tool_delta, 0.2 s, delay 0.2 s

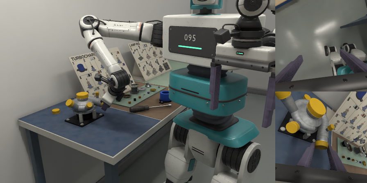R -156 426 1085, -32 66 68, 49 -50 71, 43. L 245 251 562, 0 100 0, -63 0 77, 128. Base. Camera 502, -1 32 95, 100 3 0

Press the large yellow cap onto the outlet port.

R504500504500500500490 L500500500 B500500500
